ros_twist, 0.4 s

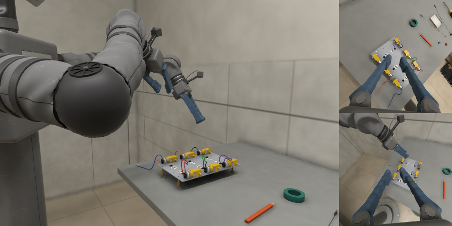R 471 59 353, 39 69 -61, 87 -50 0, 26. L 624 196 216, 46 -29 -84, -34 -93 13, 26. Camera 441 -742 402, 6 98 -17, 100 -7 0

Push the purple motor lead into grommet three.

right_twist: {linear: {x: 0.000, y: 0.000, z: 0.000}, angular: {x: 0.00, y: 0.00, z: 0.00}}
right_gripper: {position: 0.026}
left_twist: {linear: {x: -0.001, y: 0.001, z: 0.003}, angular: {x: 0.00, y: 0.00, z: 0.00}}
left_gripper: {position: 0.026}
